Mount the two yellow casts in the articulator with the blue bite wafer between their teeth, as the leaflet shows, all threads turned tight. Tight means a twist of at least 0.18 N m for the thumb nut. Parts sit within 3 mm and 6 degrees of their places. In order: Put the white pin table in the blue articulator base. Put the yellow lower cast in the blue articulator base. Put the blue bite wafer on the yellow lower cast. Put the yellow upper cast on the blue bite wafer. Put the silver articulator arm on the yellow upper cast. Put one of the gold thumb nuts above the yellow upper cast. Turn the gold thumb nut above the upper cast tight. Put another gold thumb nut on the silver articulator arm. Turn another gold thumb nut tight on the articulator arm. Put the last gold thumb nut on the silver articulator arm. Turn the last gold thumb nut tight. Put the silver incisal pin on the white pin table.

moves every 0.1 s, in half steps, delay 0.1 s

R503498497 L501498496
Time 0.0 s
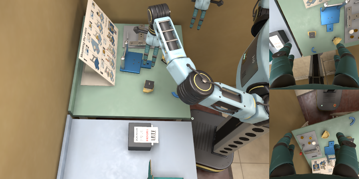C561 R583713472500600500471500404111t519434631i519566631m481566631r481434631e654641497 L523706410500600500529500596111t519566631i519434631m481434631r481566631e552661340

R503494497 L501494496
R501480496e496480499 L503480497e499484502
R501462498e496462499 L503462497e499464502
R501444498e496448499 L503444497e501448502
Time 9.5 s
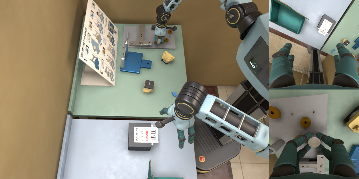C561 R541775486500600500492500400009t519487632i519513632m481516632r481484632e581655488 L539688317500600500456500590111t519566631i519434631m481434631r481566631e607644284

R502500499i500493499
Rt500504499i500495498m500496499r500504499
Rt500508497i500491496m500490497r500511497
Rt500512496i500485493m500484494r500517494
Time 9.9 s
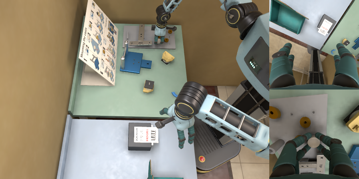C561 R541776486500600500492500400006t519487632i519510632m481515631r481483631e581655488 L539688317500600500456500590111t519566631i519434631m481434631r481566631e607644284

Rt500512495i500482491m500483493r500518493
R502494499t500507497i500488494m500488495r500512495
R502474499
R500452494500494500500
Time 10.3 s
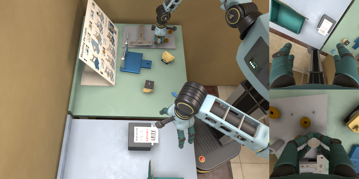C561 R541775486500600500492500400000t520492630i519508631m481513631r481484631e581654488 L538688317500600500456500590111t519566631i519434631m481434631r481566631e607644284

R489436467500474500500t499505498
R476436434500454500500
R463452403500448500500t499506497i500487494m500487494r500515494
R453472385500452500500t499508496i500486493m500485493r500517493
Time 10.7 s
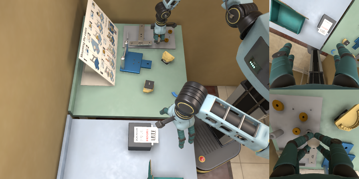C561 R537764477500600500513500401000t519492630i519508631m481513631r481484631e583648487 L539688317500600500456500590111t519566631i519434631m481434631r481566631e607644284

R448490375498458499500i500485492
R446500375498460499500t499505498i500490495m500490496r500512495
R452508383498460501500
R458516397499460502500
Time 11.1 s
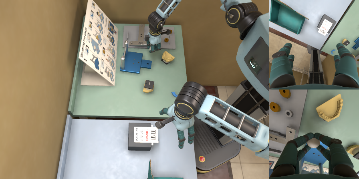C561 R528764455501600500537500407000t519492630i519508630m481513631r481484631e578660487 L538688317500600500456500590111t519566631i519434631m481434631r481566631e607644284

R473524425499468502500i500489495m500489495r500513495
R483526453499478502500
R494520477t499506498i500488495m500488495r500514495
Rt499505498i500490496m500489496r500513496
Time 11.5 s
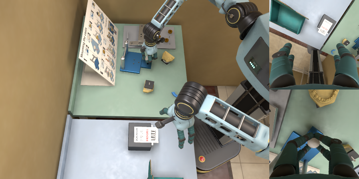C561 R524768446501600500551500414000t519492630i519508630m481513631r481484631e575670485 L538688317500600500456500590111t519566631i519434631m481434631r481566631e607644284

hold
hold
hold
hold
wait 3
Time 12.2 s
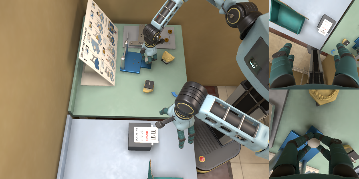C561 R524769445500600500551500414000t519491630i519508631m481514631r481484631e574671485 L539688317500600500456500590111t519566631i519434631m481434631r481566631e607644284

R504500499
R504504501
R506508502
R506510502
R506510502
R506510502
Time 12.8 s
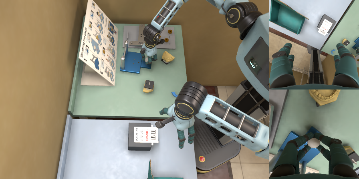C561 R524770445500600500552500414000t519491630i519508631m481514631r481484631e574672485 L539688317500600500456500590111t519566631i519434631m481434631r481566631e607644284

R506510502
R504510499
R504510499
R502510499
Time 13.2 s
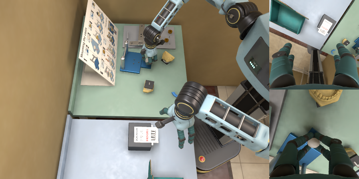C561 R525772446500600500551500414000t519491630i519508631m481514631r481484631e574673485 L539688317500600500456500590111t519566631i519434631m481434631r481566631e607644284

R502510499
R502510499
R502510501
R502512501
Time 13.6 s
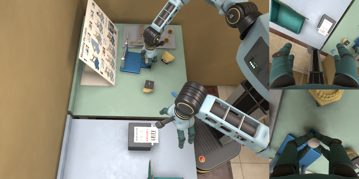C561 R525775446500600500551500414000t519491630i519508631m481514631r481484631e574675484 L539688317500600500456500590111t519566631i519434631m481434631r481566631e607644284

R504512499
R502498499t499506497i500488494m500487495r500514494
Ri500487494r500515494
hold
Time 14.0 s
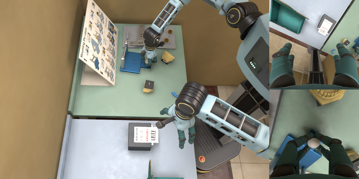C561 R525775446500600500551500414000t519492630i519508631m481514631r481484631e574676484 L539688317500600500456500590111t519566631i519434631m481434631r481566631e607644284

hold
R504496499
hold
R504498499t499505498i500490495m500489495r500512495
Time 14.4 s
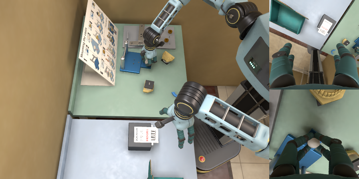C561 R524775446500600500551500414000t519492630i519508631m481514631r481485631e574675484 L538688317500600500456500590111t519566631i519434631m481434631r481566631e607644284

R504502499
R502506499
R502510499
R502498499t499506498i500488495m500487495r500514495
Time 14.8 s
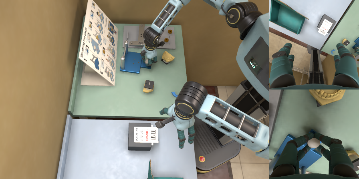C561 R525775446500600500551500414000t519492630i519508630m481514631r481484631e574675484 L539688317500600500456500590111t519566631i519434631m481434631r481566631e607644284

Rt499507497i500486494m500486494r500516494
hold
hold
hold
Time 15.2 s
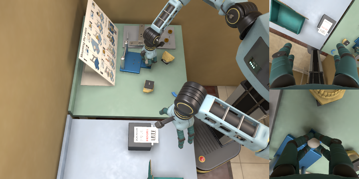C561 R524775446500600500551500414000t519492630i519508631m481513630r481484631e574675484 L538688317500600500456500590111t519566631i519434631m481434631r481566631e607644284

hold
Rt499506497i500488494m500487495r500514494
R502496499t499505498i500490495m500489496r500512495
R502492499
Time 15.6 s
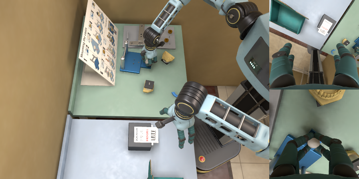C561 R525775446500600500551500414000t519492630i519508631m481513630r481484631e574675484 L539688317500600500456500590111t519566631i519434631m481434631r481566631e607644284

R504492499r500512496
R506494502
R506498502
hold
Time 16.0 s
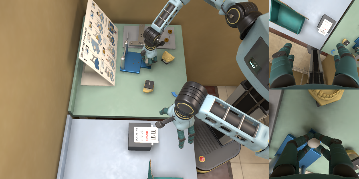C561 R525774446500600500551500414000t519492630i519508630m481514631r481484631e574675484 L539688317500600500456500590111t519566631i519434631m481434631r481566631e607644284

hold
hold
R502500499
R502504499
R502506499
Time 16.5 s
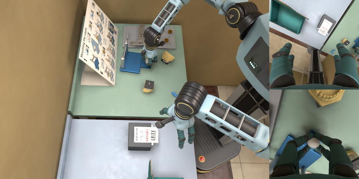C561 R525775446500600500551500414000t519492630i519508630m481513631r481484631e574675484 L539688317500600500456500590111t519566631i519434631m481434631r481566631e607644284

R502508499
R502498499i500488494m500488495r500514494
Rt499506497m500487495r500515494
hold
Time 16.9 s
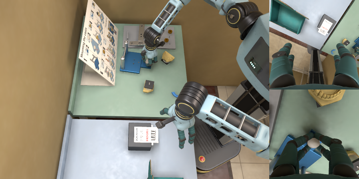C561 R525775446500600500551500414000t519492630i519508630m481513631r481484631e574675484 L539688317500600500456500590111t519566631i519434631m481434631r481566631e607644284

hold
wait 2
R502496499t499505499i500490496m500489496r500512496
R502494501
R501492498
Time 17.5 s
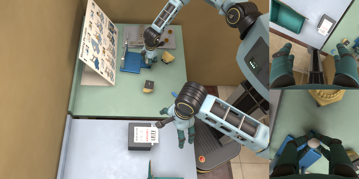C561 R525775446500600500551500414000t519491630i519508630m481513631r481484631e574675484 L539688317500600500456500590111t519566631i519434631m481434631r481566631e607644284

R499494498t499505498
hold
hold
hold
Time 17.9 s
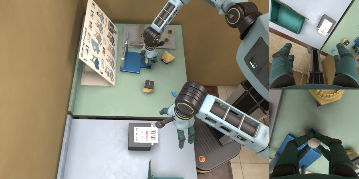C561 R524774446500600500551500414000t519492630i519508631m481513631r481484631e574675484 L539688317500600500456500590111t519566631i519434631m481434631r481566631e607644284

hold
R502502499
R502506499
R502510499
R502510499
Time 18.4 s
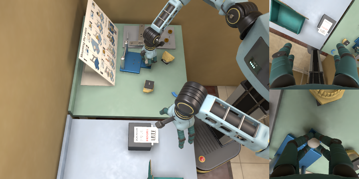C561 R524775446500600500551500414000t519492630i519508631m481513631r481484631e574675484 L539688317500600500456500590111t519566631i519434631m481434631r481566631e607644284

R504510499
R504510501
R502510501
R502498499t499506497i500488494m500487495r500514495
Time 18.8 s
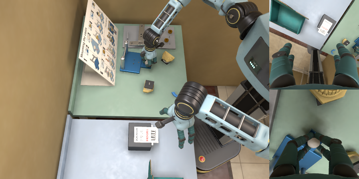C561 R524777446500600500551500414000t519492630i519508631m481514631r481484631e574677484 L539688317500600500456500590111t519566631i519434631m481434631r481566631e607644284

Ri500487494r500515495
hold
Rr500515494
hold
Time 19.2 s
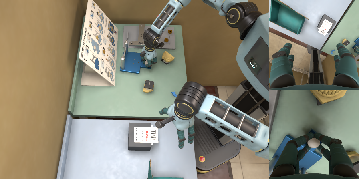C561 R524777445500600500551500414000t519492630i519508631m481514631r481485631e574677484 L538688317500600500456500590111t519566631i519434631m481434631r481566631e607644284

hold
R502498501500498500500r500514494
Rt499496500i500498498m500497498r500505498
R502498501500496500500t499476503i500522503m500518502r500483502
Rt499464503i500539502m500535501r500467501
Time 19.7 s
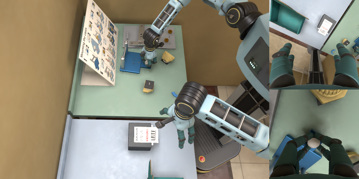C561 R524777446500600500552500415007t519486631i519510631m481516631r481483631e574677484 L539688317500600500456500590111t519566631i519434631m481434631r481566631e607644284

R504498499t500462501i500543500m500538500r500464500
R504494499500498500500t500474498m500527499r500466497
R504476499t500488498i500515497m500512498r500475495
R506452500t500497499i500505499r500493498
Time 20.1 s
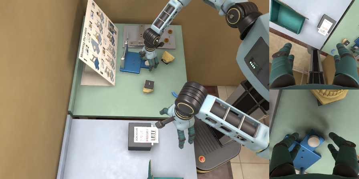C561 R524776446500600500554500416085t518449631i519550631m481550632r481445631e574676484 L538688317500600500456500590111t519566631i519434631m481434631r481566631e607644284

R529430507500492500500r500503500
R555420517502482501500
R590432527500476500500r500505501
R613452534501476498500r500503501
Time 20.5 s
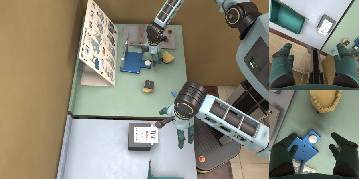C561 R532764448499600500560501420086t518449631i519551631m481551631r481447631e577660487 L539688317500600500456500590111t519566631i519434631m481434631r481566631e607644284

R619474536501478498500
R611490534501480498500
R582506525499484498500
R555516517499488498500
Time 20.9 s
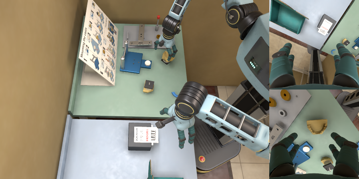C561 R550761454499600500570501428086t518449631i519551631m481551631r481449631e582644486 L539688317500600500456500590111t519566631i519434631m481434631r481566631e607644284

R529514509
hold
hold
hold
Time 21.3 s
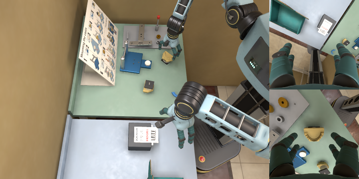C561 R553763455500600500572500430086t518449631i519551631m481551631r481449631e582644486 L539688317500600500456500590111t519566631i519434631m481434631r481566631e607644284

hold
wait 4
R504526499
R504552501
R504568501
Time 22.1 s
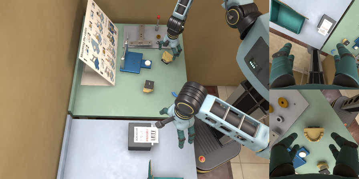C561 R554765455500600500572500430086t518449631i519551631m481551631r481449631e581647486 L539688317500600500456500590111t519566631i519434631m481434631r481566631e607644284

R504560501
R502538499
R504518499
hold
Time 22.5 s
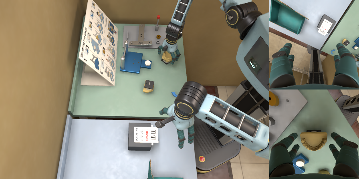C561 R553774455501600500572499430086t518449631i519551631m481551631r481449631e579654487 L538688317500600500456500590111t519566631i519434631m481434631r481566631e607644284

hold
R502498499
Rt500505500i500495500m500494500r500506500
Rt500511500i500489500m500488500r500512500
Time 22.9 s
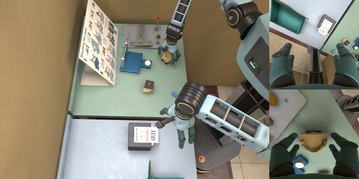C561 R554775455500600500572500430085t518450631i519551631m481550631r481450631e579655487 L539688317500600500456500590111t519566631i519434631m481434631r481566631e607644284

Rt500511500i500489500m500488500
Rt500511500i500489500m500489500r500511500
Rt500498500i500501500m500495500r500505500
Rt500500499i500499500m500499500r500501500
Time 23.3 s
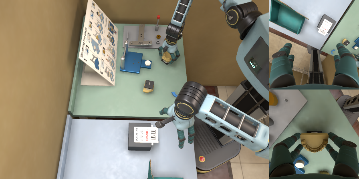C561 R554775455500600500572500430070t518458631i519544631m481538631r481462631e579655487 L539688317500600500456500590111t519566631i519434631m481434631r481566631e607644284

Rt500507499i500489499m500491499r500508499
Rt500515499i500478498m500481497r500518497
R502496499500496500500t500519498i500472496m500475495r500525495
R501484498500482500500m500480496r500520496
R496470499499462502500i500473496r500518496
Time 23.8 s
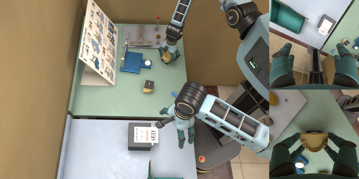C561 R554775455501600500573499431066t519460631i519542631m481533631r481468631e579655487 L538688317500600500456500590111t519566631i519434631m481434631r481566631e607644284

R482460497499428502500t500516498i500475496m500482496r500516496
R464458493500398500500i500476497m500483497r500515497
R435458488500378500500t500515499m500484497r500514497
R407460484500370500500i500477497
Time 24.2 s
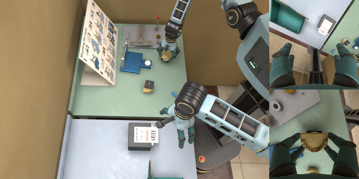C561 R551770455500600500592500461066t519460631i519542631m481533631r481468631e579651486 L539688317500600500456500590111t519566631i519434631m481434631r481566631e607644284

R381462480499370502500m500485497r500513497
R367466478499372502500
R361470477499372502500
R365474478499372502500
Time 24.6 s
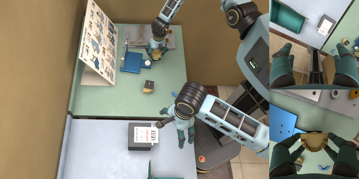C561 R531763452501600500593499536066t519460631i519542631m481533631r481468631e577657486 L538688317500600500456500590111t519566631i519434631m481434631r481566631e607644284

R387484480499374502500
R415492485499382502500
R447502490501408502500
R471506493501436504500
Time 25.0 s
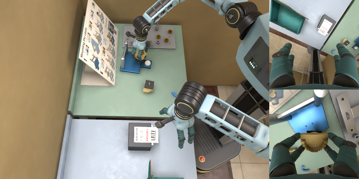C561 R511761449501600499544500590066t519460631i519542631m481533631r481468631e573677483 L538688317500600500456500590111t519566631i519434631m481434631r481566631e607644284

R488506498501464502500
hold
R502500501
hold
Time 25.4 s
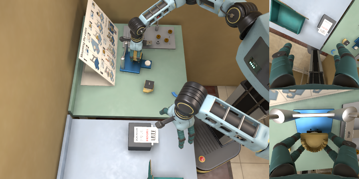C561 R506762448501600500516500599066t519460631i519542631m481533631r481468631e571681481 L539688317500600500456500590111t519566631i519434631m481434631r481566631e608644284

hold
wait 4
R502498499
R502502499
R501508498
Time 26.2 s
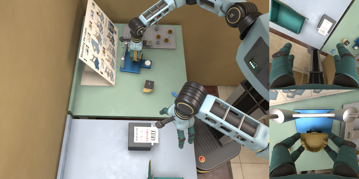C561 R506762448500600500515500599066t519460631i519542631m481533631r481468631e571682481 L539688317500600500456500590111t519566631i519434631m481434631r481566631e607644284

R501510498499498502500
R501510498
R502508499
R502508499
